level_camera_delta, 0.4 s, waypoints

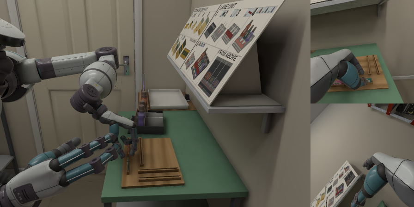R -137 257 421, 57 -17 80, 72 -36 -59, 119, tips 21 -14 152, 30 130 154, 6 130 155. L -97 468 711, 18 92 -36, -94 5 -34, 4, tips 21 -41 154, 24 -75 155, 9 -54 92. Camera 548, 1 36 93, 100 -2 0

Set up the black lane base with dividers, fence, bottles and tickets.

R500500500t500500500 L501528500500500500499t500500500i500500500m500500500
